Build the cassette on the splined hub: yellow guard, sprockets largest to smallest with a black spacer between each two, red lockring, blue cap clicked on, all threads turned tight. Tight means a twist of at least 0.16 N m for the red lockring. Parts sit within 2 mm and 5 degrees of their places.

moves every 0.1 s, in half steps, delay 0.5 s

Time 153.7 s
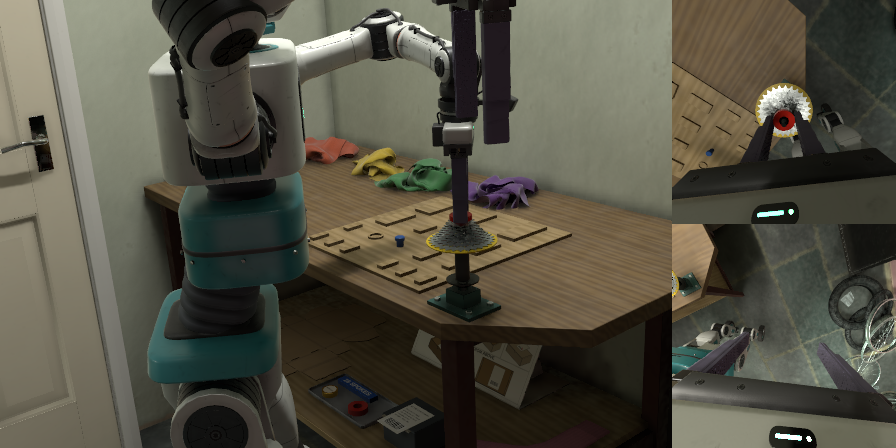C518 R536551475500600500507500400128e471513453 L547620605499600500473500404039e521546675

L500502500500556502500
L502502500500518502500
hold
hold
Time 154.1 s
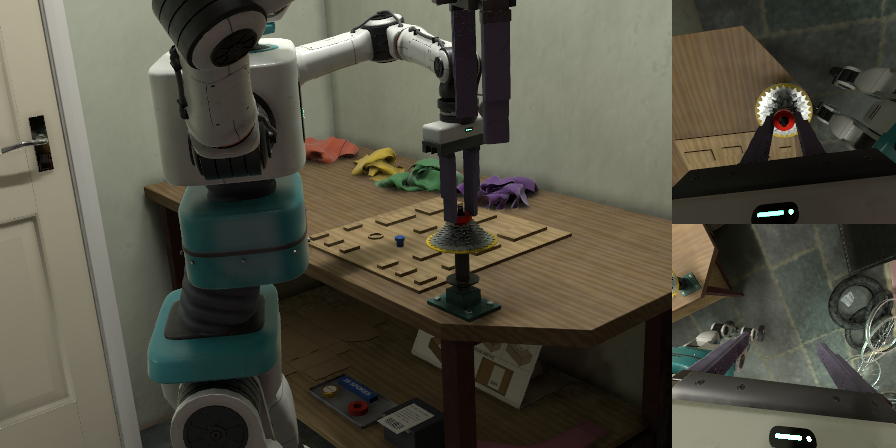C518 R536551475500600500507500400128e471513453 L547620605500600501415500448039e521547675

L502502500500500500510
L502502500500500500509
hold
hold
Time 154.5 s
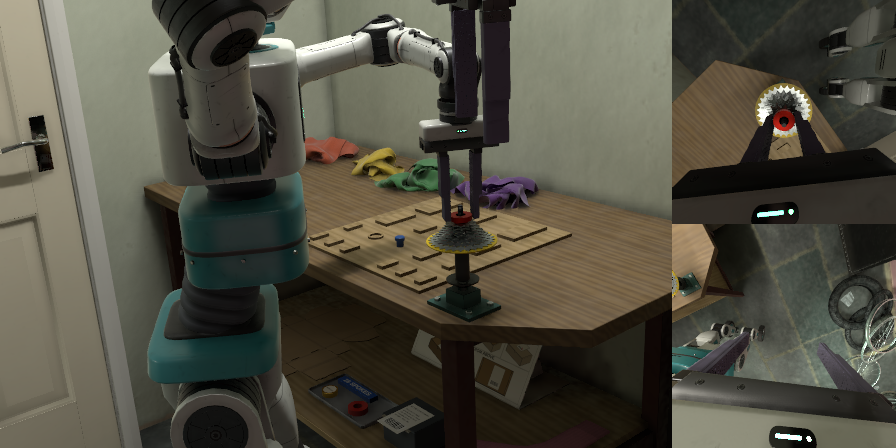C518 R536551475500600500507500400128e471513453 L547620605499600501401500489039e521549675

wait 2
L498500500500492500500e498494502
L498500500500458500500e498488500
L500498500500420500500
L500498500500402500500
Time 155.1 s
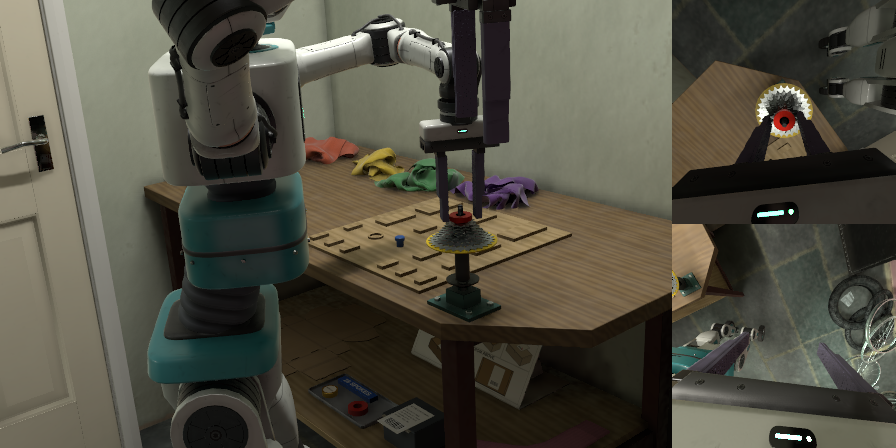C518 R536551475500600500507500400128e471513453 L547620605499600501401500490048e521549675

L500500502500398500500
L500500502500398500500e498490500
L500500500502400500500
L500500500502400500500
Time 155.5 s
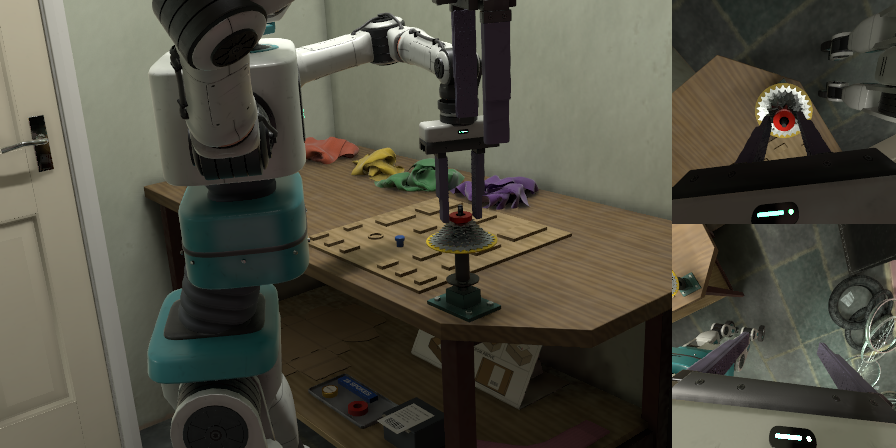C518 R536551475500600500507500400128e471513453 L547620605499600501403500476048e521548675

L500498500500398500500
L500498500500398498500e498486498
L500500500500400498500
L498500500500400500500
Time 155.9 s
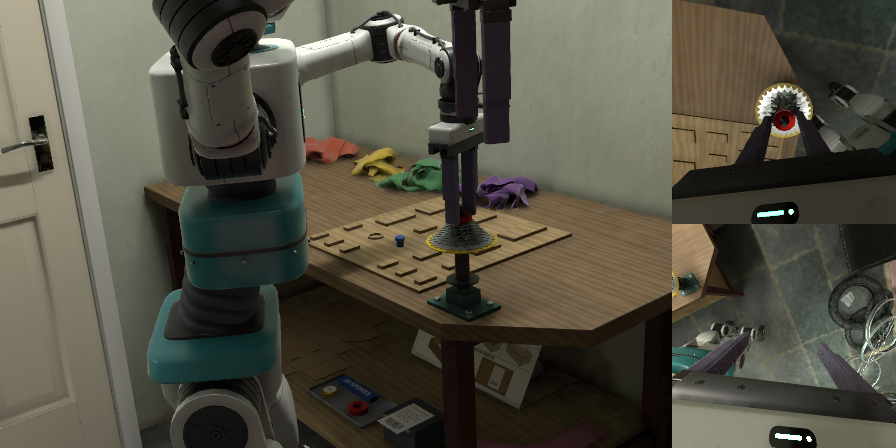C518 R536551475500600500507500400128e471513453 L547620605499600500439500421048e520546675

L500500500500400500500e500490496
L500500500500400500500
L500500500500400500500
L500500500500398500500e498488498
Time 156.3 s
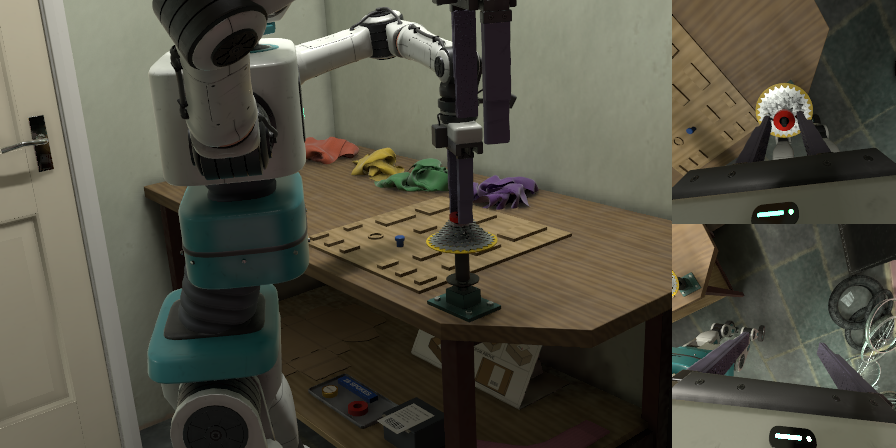C518 R536551475500600500507500400128e471513453 L547620605500600500522500402048e520544675

L500500500500406500500
L500500500500442500500
hold
hold
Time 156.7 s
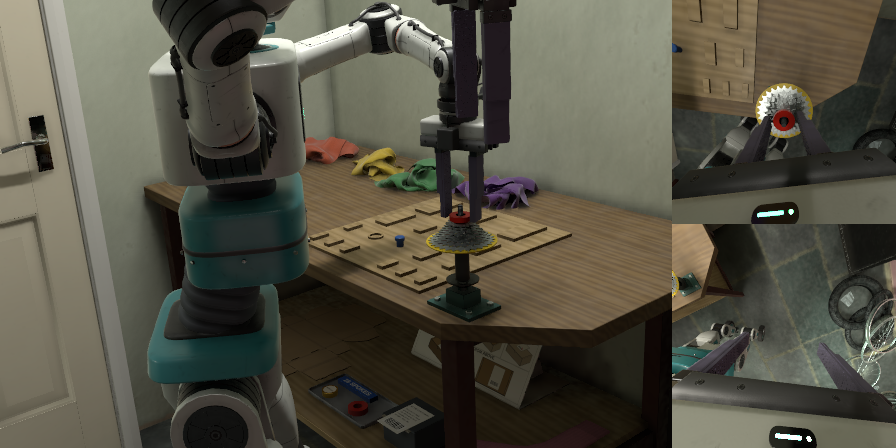C518 R536551475500600500507500400128e471513453 L547620605500600500584500445048e520542674

L500500500500500500481
hold
hold
hold
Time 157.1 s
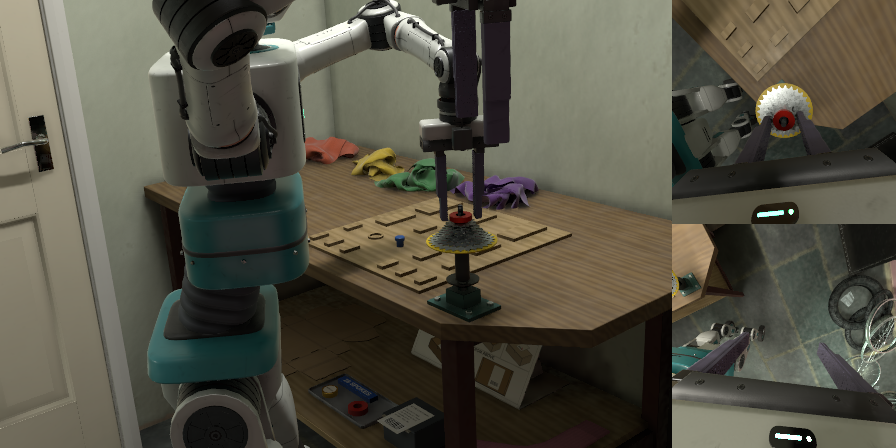C518 R536551475500600500507500400128e471513453 L547620605499600500600501506048e520540674

hold
hold
L500500500500508500500
L500500500500548500500
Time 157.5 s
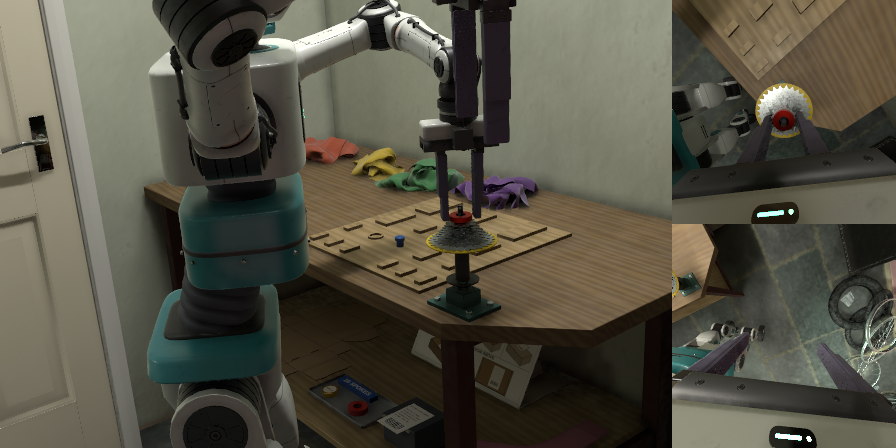C518 R536551475500600500507500400128e471513453 L546620605499600500600501507039e520540674

L500500500500588500500e502506500
L500500500500604500500
L500500500500608500500
L500500500500610500500e502510500
L500500500498608500500
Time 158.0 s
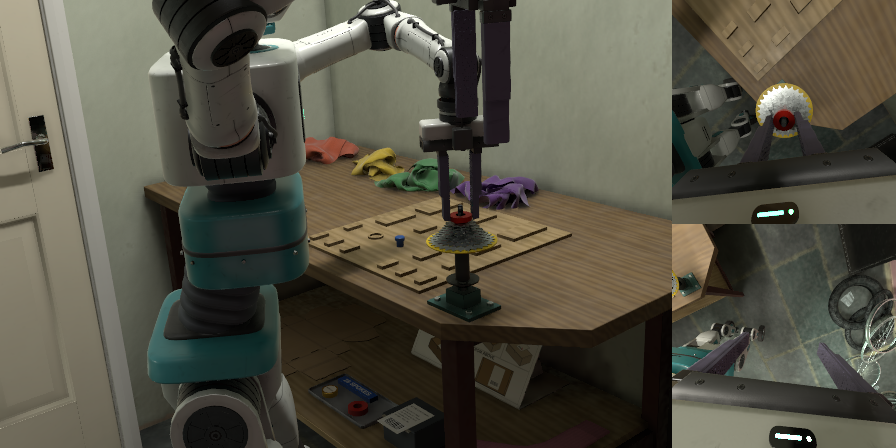C518 R536551475500600500507500400128e471513453 L546620605499600500600501500039e520541674

L500500500498608502500
L500500502500610502500e502508500
L500500502500610500500
L500500502500608500500
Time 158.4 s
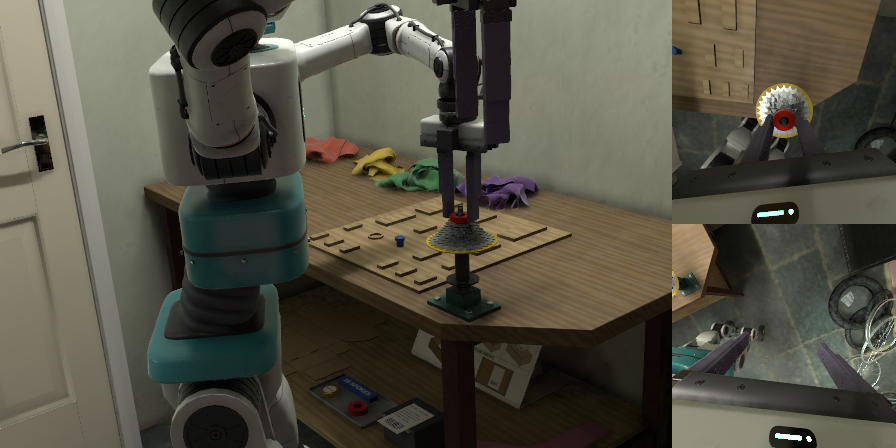C518 R536551475500600500507500400128e471513453 L547620605500600500570501428039e520543674

L500500502498608500500e500504500
L500500502498608500500
L500500502500608500500
L500500502500610500500
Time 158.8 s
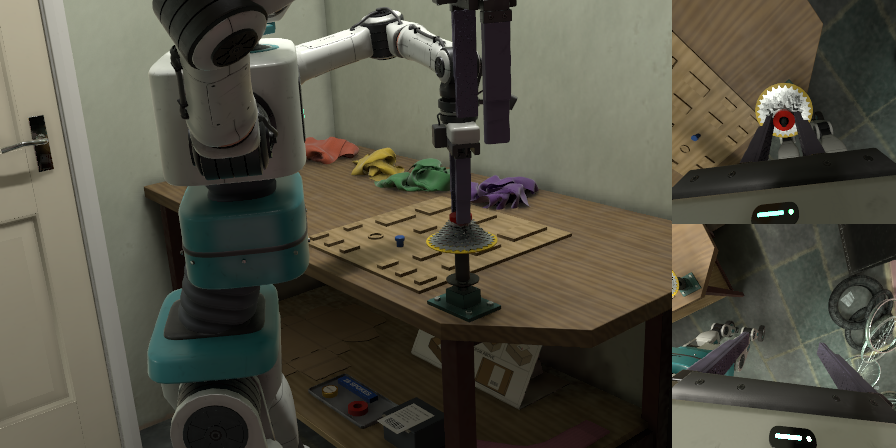C518 R536551475500600500507500400128e471513453 L547620605499600500493500400039e520545675

L500500502500610502500e500504502
L500500502500608502500
L500500502500608500500
L502500502498608500500e500504500
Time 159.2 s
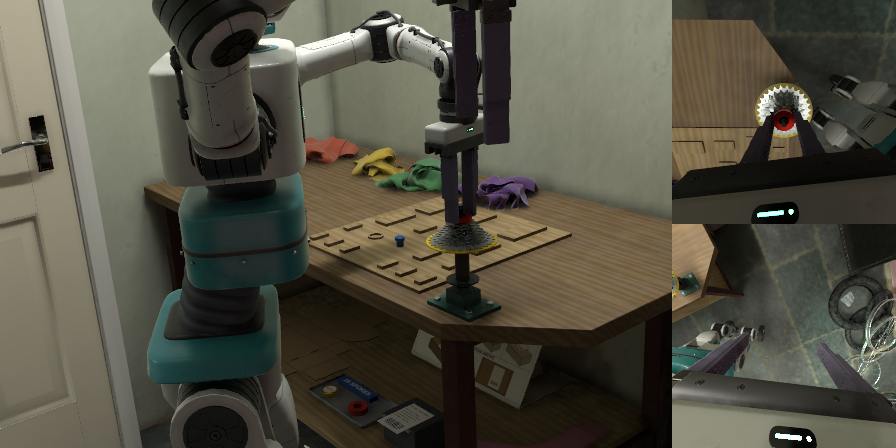C518 R536551475500600500507500400128e471514453 L547620605500600500422500438039e521547675

L502500502498608502500
L502500502500608500500
L502500502500610500500e500502500
L502500502500610500500
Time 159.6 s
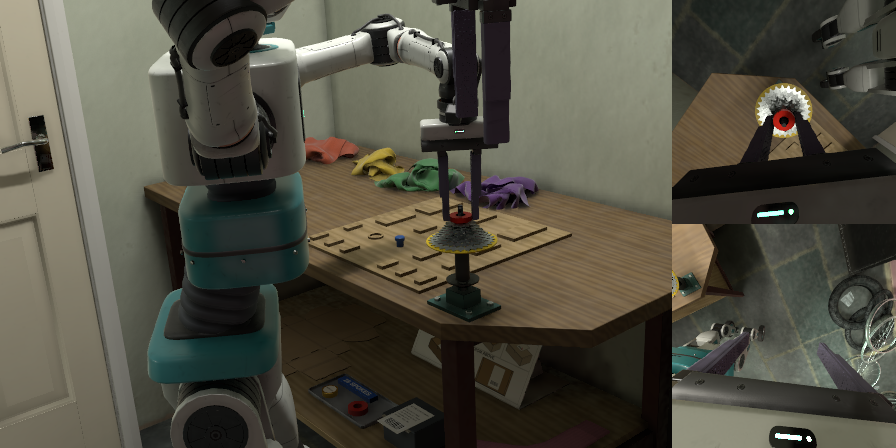C518 R536551475500600500507500400128e471513453 L546620605500600501401500517039e521549675

L502500502500608500500
L502500502500608500500
L502500502498608500500e500502500
L502500500498608500500
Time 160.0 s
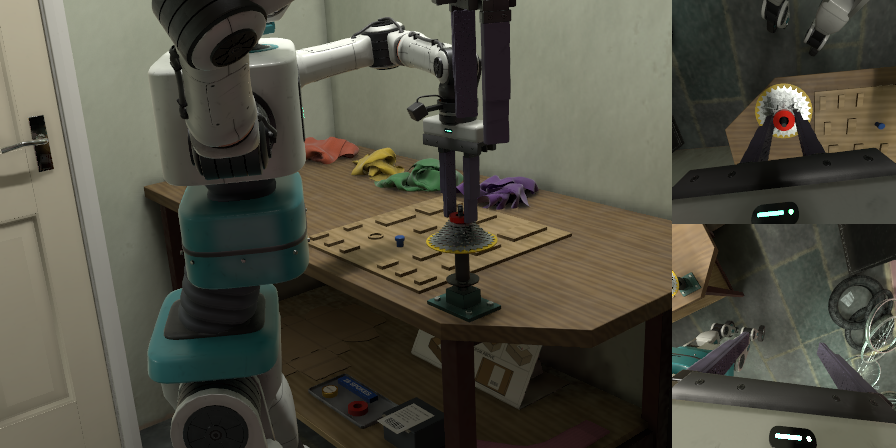C518 R536551475500600500507500400128e471513453 L546620605499600500446499584039e521550675

L502500500498608500500
L502500500498602500500e500502500
L502500500498564500500
hold
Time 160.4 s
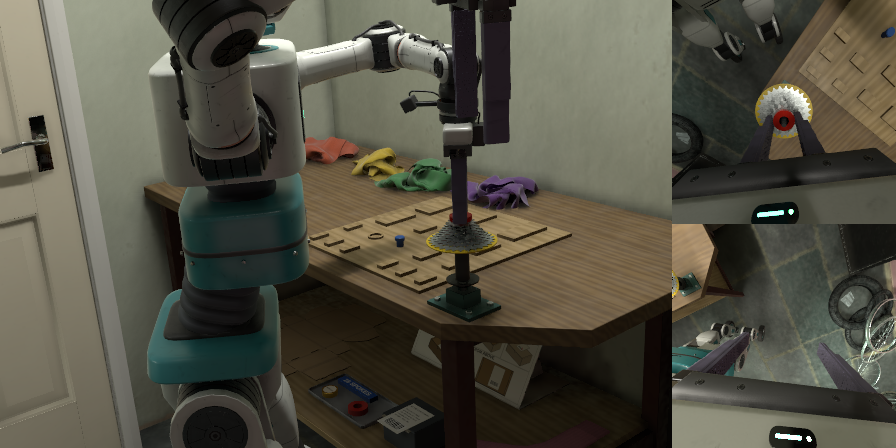C518 R536551475500600500507500400128e471514453 L546620605499600501526499596039e521552675

hold
hold
L500500500500500500510
L500500500500500500509
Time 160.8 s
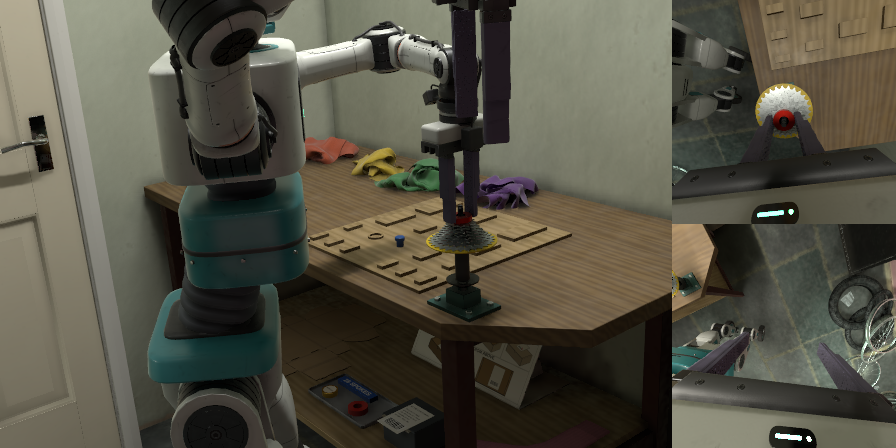C518 R536551475500600500507500400128e471513453 L546620605500600501586500551039e521552675

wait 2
L500500500
hold
L500500500500474500500
L500500500500430500500
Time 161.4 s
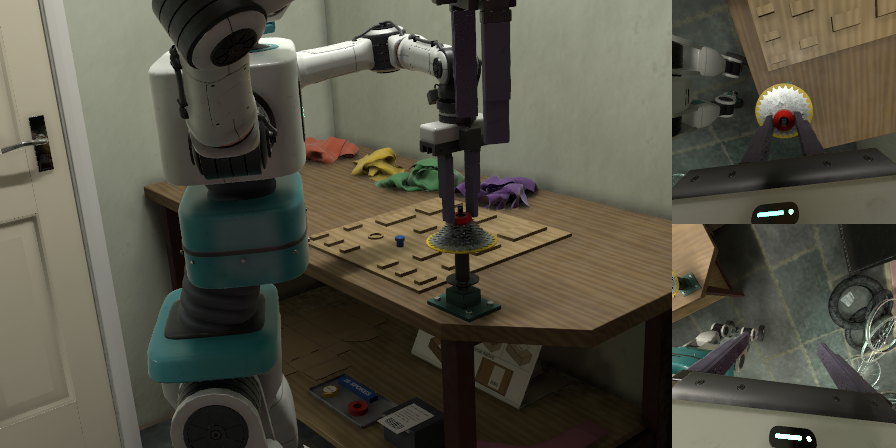C518 R536551475500600500507500400128e471513453 L546620605500600501588500548039e521552675

L500500500500402500500
L500500500500392500500e500492498
L500500500502390500500
L500500500502392500500
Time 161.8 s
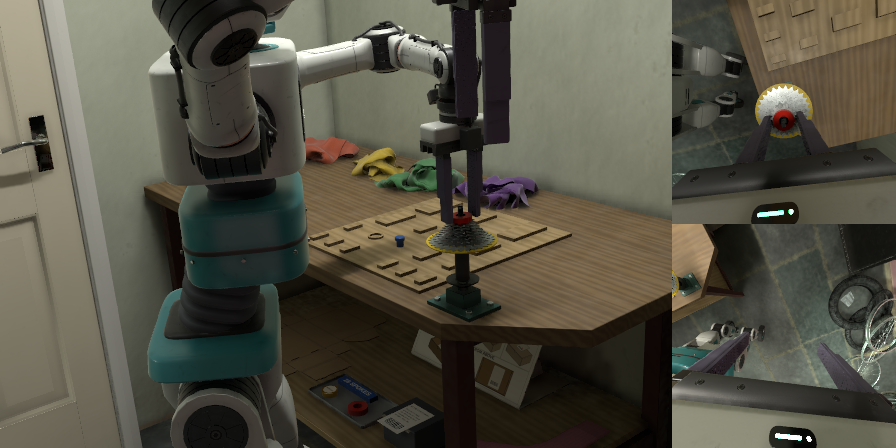C518 R536551475500600500507500400128e471513453 L547620605500600501586500550048e521552675

L500500500500392498500e498494502
L500500500500392498500
L500500500502392500500
L500500500502392500500e502492496
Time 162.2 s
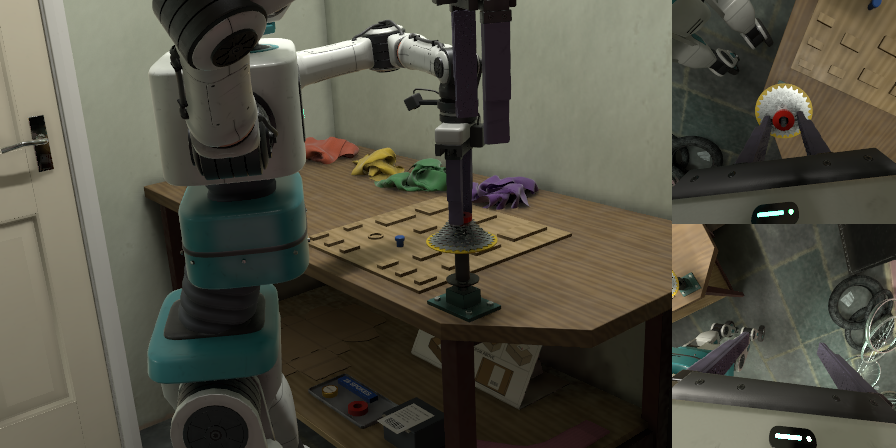C518 R536551475500600500507500400128e471513453 L547620605499600500530500596048e521552675

L500500500500392500500
L500500500500390500500e498488500
L500500500500390500500
L500500500502392500500
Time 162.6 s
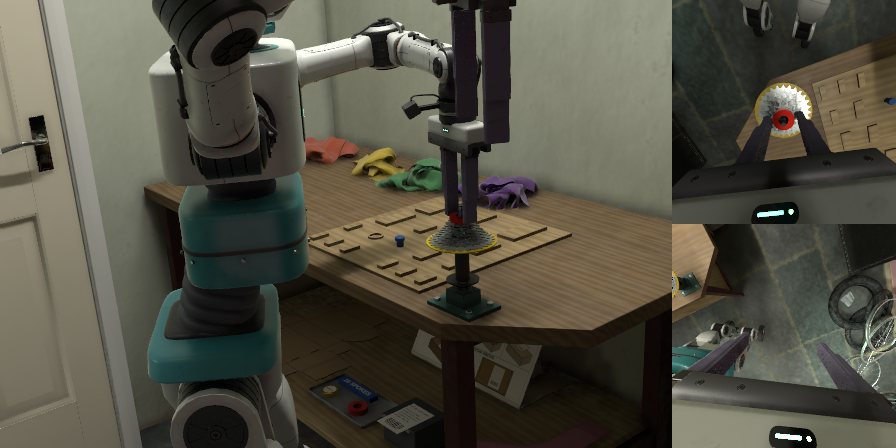C518 R536551475500600500507500400128e471513453 L547620605500600500449500586048e521551676

L500500500502392500500
L500500500500392500500e500492498
L500500500500392500500
L500500500500392500500
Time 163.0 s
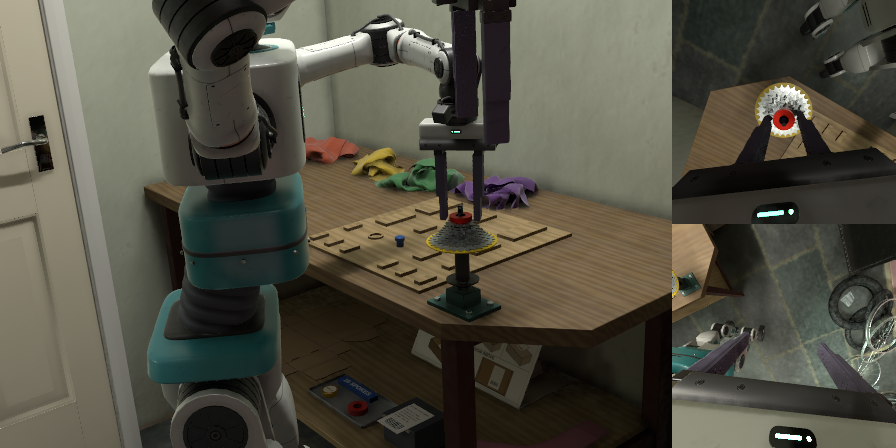C518 R536551475500600500507500400128e471514453 L547620605499600501402499520048e521549675

L500500500502392500500e500490498
L500500500502390500500
L500500500500390500500
L500500500500392498500e496488502
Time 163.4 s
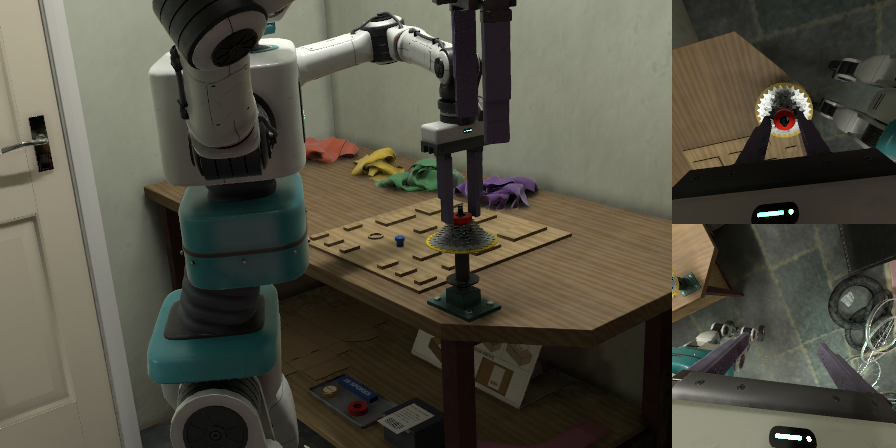C518 R536551475500600500507500400128e471513453 L547620605499600500419500441048e521548675

L500500500500392498500
L500500500500392500500
L500498500500392500500e500490496
L500498500500392500500
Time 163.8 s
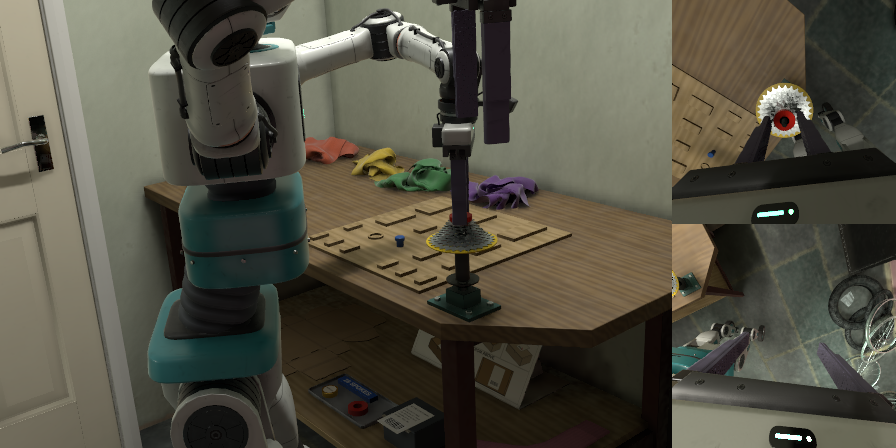C518 R536551475500600500507500400128e471513453 L547620605499600501490501401048e521546675

L498500500500392500500e499486494
L500500500500390500500
L500500498500416500500
L500500500500462500500
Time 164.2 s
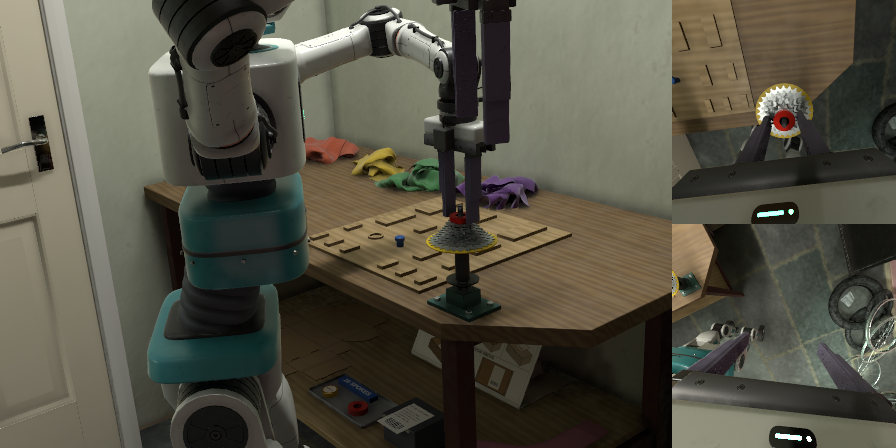C518 R536551475500600500507500400128e471513453 L547620605500600500567500426048e520544675

L500500500
L500500500500500500500
L500500500500500500481
hold
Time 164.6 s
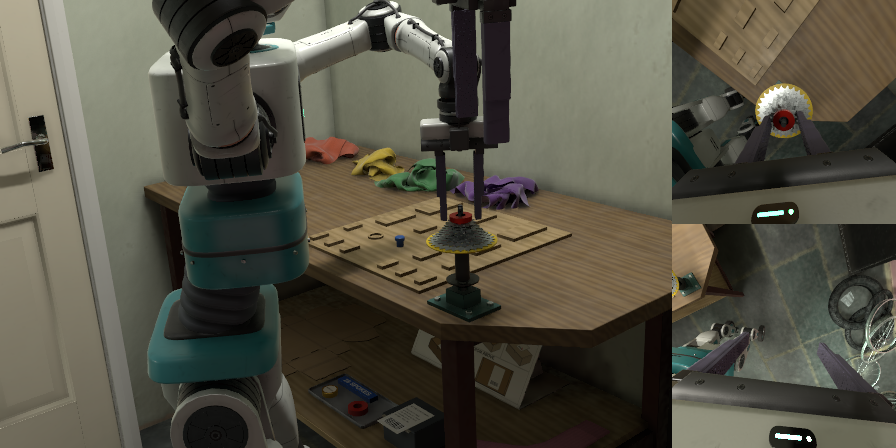C518 R536551475500600500507500400128e471513453 L547620605500600500599500489048e520541674

hold
hold
hold
hold
L500500500500526500500
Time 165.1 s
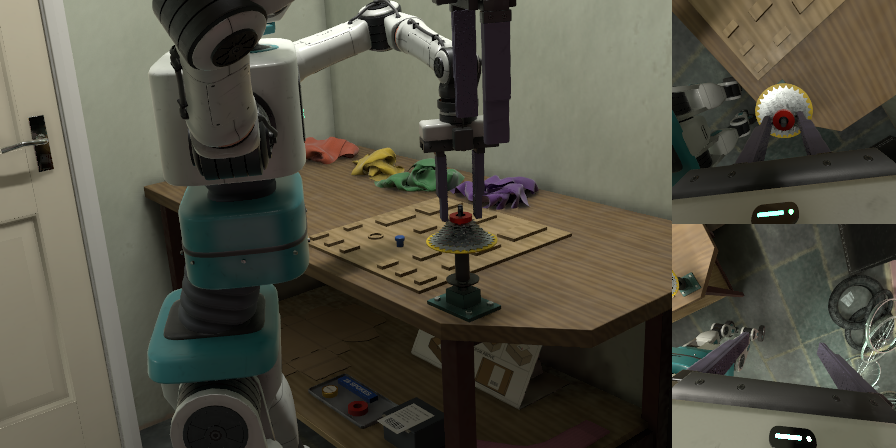C518 R536551475500600500507500400128e471513453 L547620605500600500600500507048e520541674

L500500500500570500500
L500500500500598500500e502506500
L500500500500606500500
L500500500500608500500
L500500500498610502500e500510502
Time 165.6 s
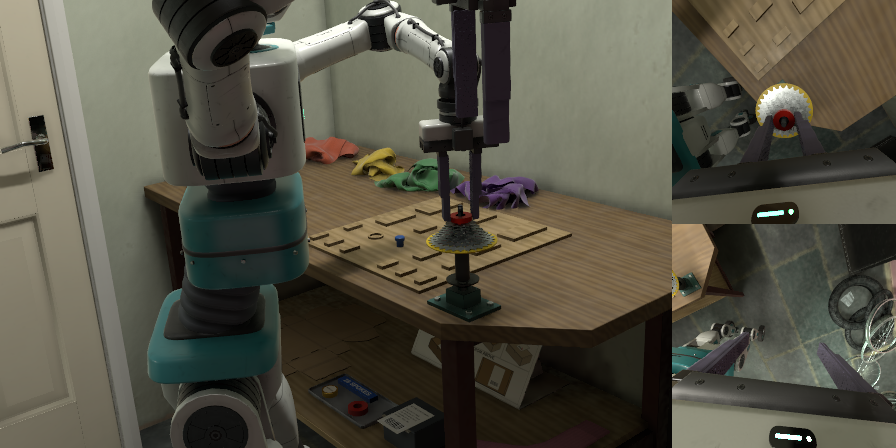C518 R536551475500600500507500400128e471513453 L546620605499600500600501504039e520541674

L500500500498610502500
L500500500500608500500
L500500502500608500500e500506502
L500500502498610500500
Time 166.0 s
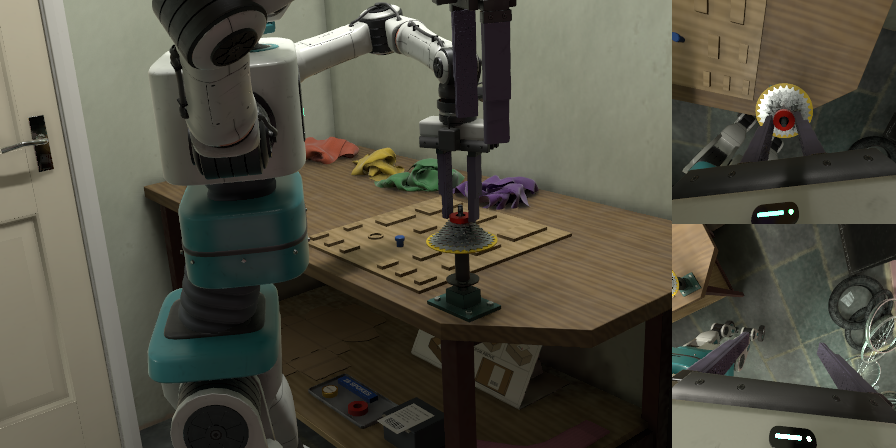C518 R536551475500600500507500400128e471513453 L547620605500600501583500444039e520543674

L500500502500608500500
L500500502500608500500e500506502
L500500502498610500500
L500500502500608502500
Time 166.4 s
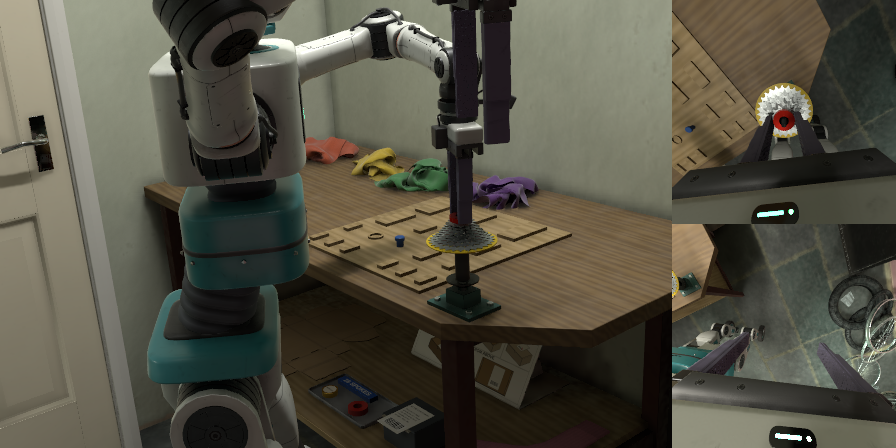C518 R536551475500600500507500400128e471514453 L547620605499600501504501400039e520545675

L500500502500608502500e502502498
L500500502500610502500
L500500502498608500500
L502500502498608502500
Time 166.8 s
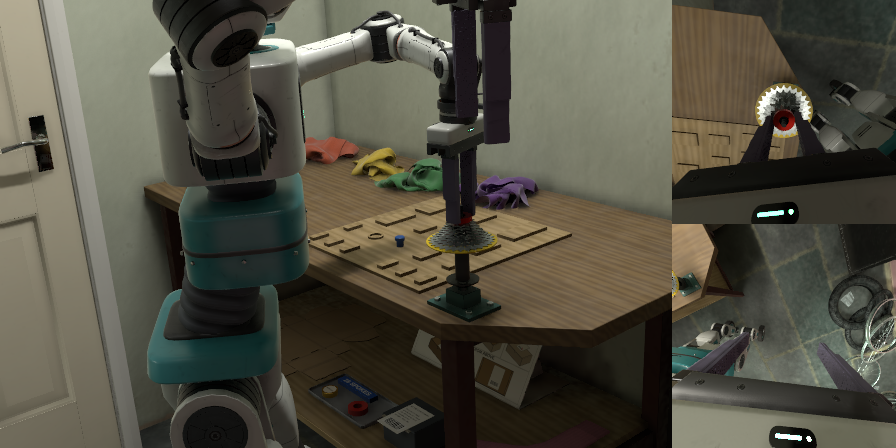C518 R536551475500600500507500400128e471514453 L547620605500600500428500430039e521547675

L502500502500608502500e500506502
L502500502500608500500
L502500502500610500500e500500500
L502500502500610500500
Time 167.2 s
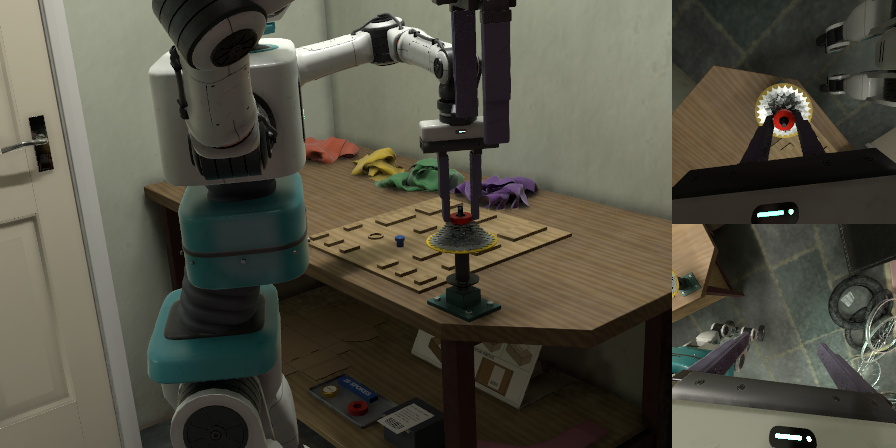C518 R536551475500600500507500400128e471513453 L546620605500600501400500507039e521548675

L502500502500608500500
L502500502498608500500e500502500
L502500502498608500500
L502500502498608500500
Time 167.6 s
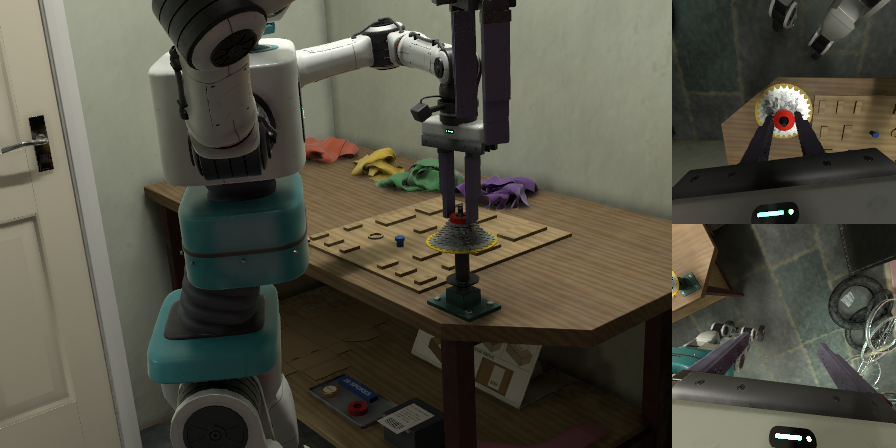C518 R536551475500600500507500400128e471513453 L546620605499600500438499578039e521550675

L502500500498610500500
L502500500498610500500e500502500
L502500500498584500500
L502500500498538500500
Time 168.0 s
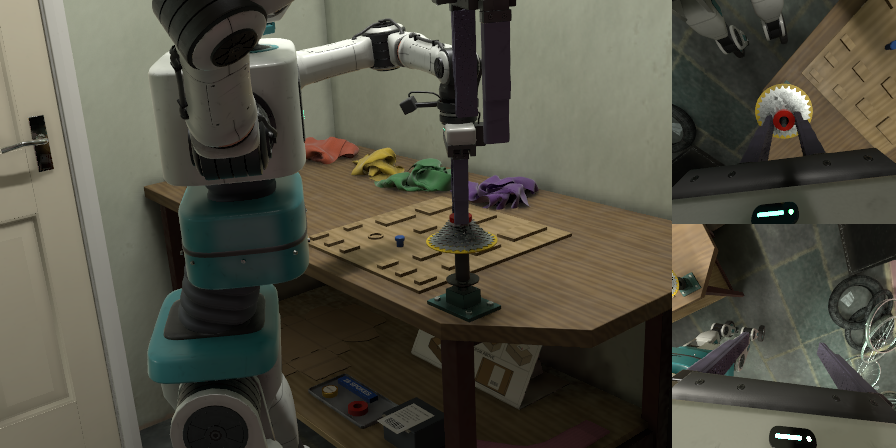C518 R536551475500600500507500400128e471513453 L546620605499600501516499599039e521551675

hold
hold
L500500500500500500510
L500500500500500500508
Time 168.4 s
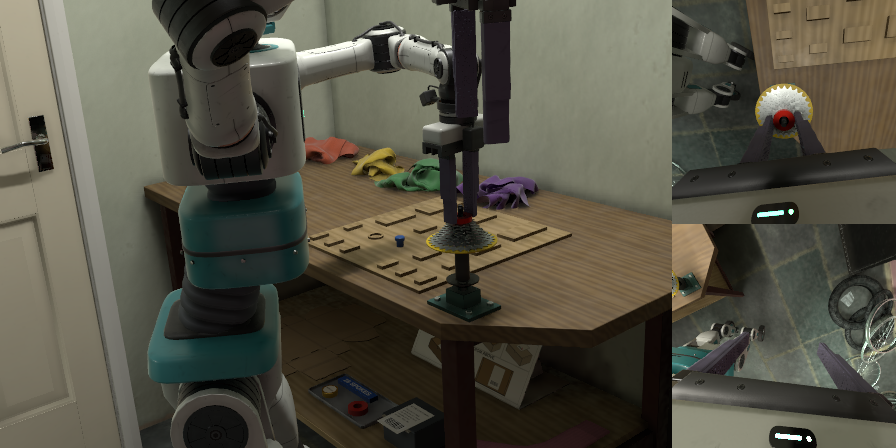C518 R536551475500600500507500400128e471513453 L546620605500600501583500556039e521552675

hold
hold
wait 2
L500500500500492500500
L500500500500454500500
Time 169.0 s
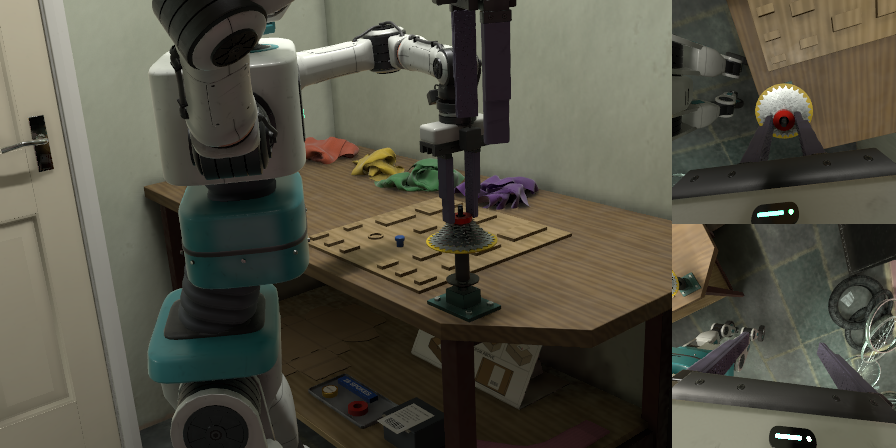C518 R536551475500600500507500400128e471513453 L546620605500600501588500548039e521552675

L500500500500412500500
L500500500500394500500e498492502
L500500500500392500500
L502500500502392500500
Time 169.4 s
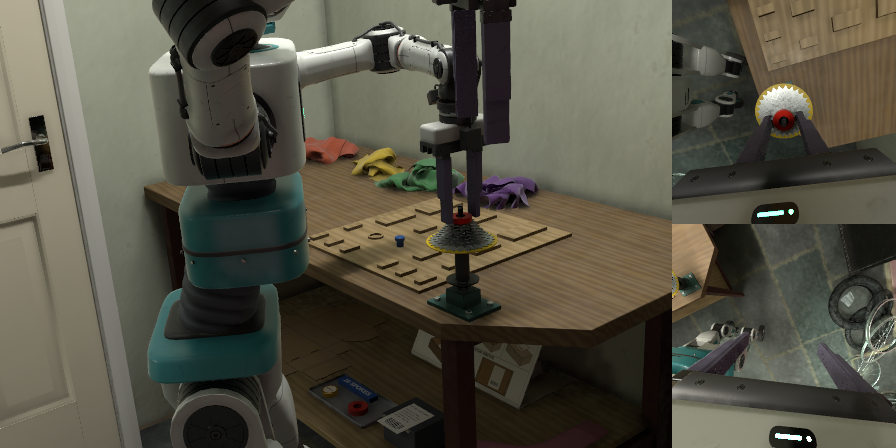C518 R536551475500600500507500400128e471513453 L547620605500600501587500549047e521552675

L500500500502392500500e500496500
L500500500502392498500
L500500500500392498500e498488500
L500500500500392500500
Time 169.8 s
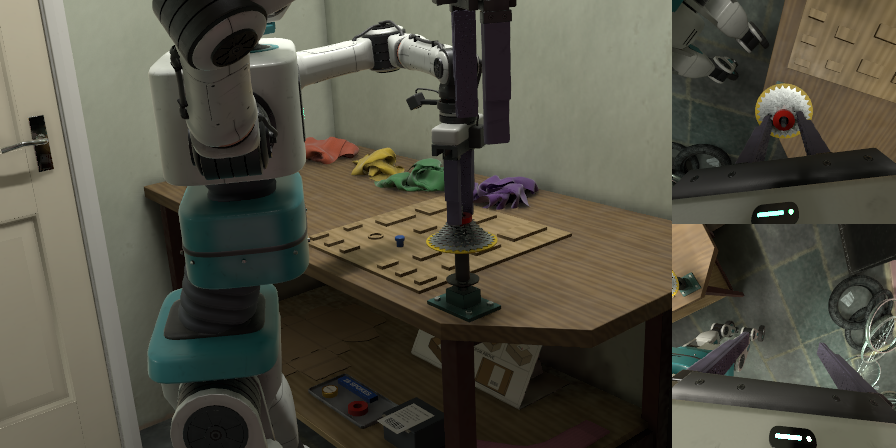C518 R536551475500600500507500400128e471513453 L547620605499600500540500592047e521552675

L500500500500392500500
L500500500502392500500
L500500500502390500500e502492496
L500500500500390500500
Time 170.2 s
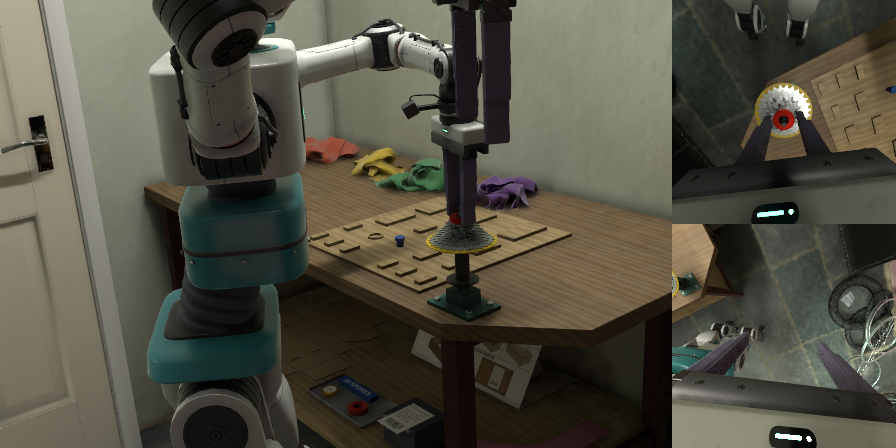C518 R536551475500600500507500400128e471513453 L547620605500600501459499591047e521551675

L500500500500392500500
L500502500500392500500e500492498
L500500500502392500500
L500498500502392500500
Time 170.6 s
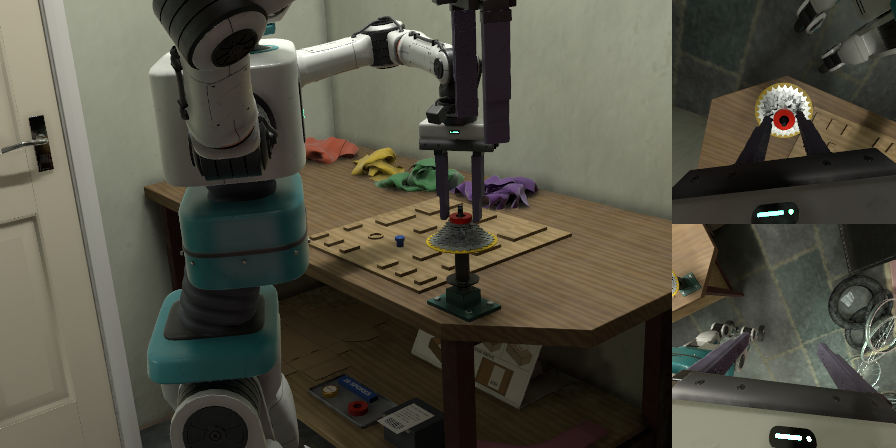C518 R536551475500600500507500400128e471514453 L547620605500600501405499531047e521550675

L500500500500392500500e498490500
L500500500500392500500
L498500502500392500500
L500500500500390500500
